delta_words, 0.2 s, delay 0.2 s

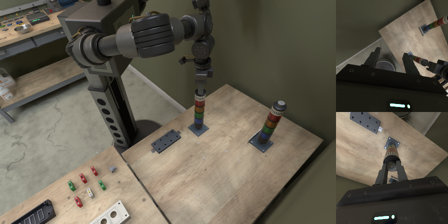R 102 574 657, 0 100 0, 18 0 98, 24. L 165 380 915, 38 92 -5, -11 -1 -99, 62. Base. Camera 862, -6 73 68, 100 8 0

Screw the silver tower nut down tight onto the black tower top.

R right 1 up 1 tipaway 0 open 15 L right 0 B500500500
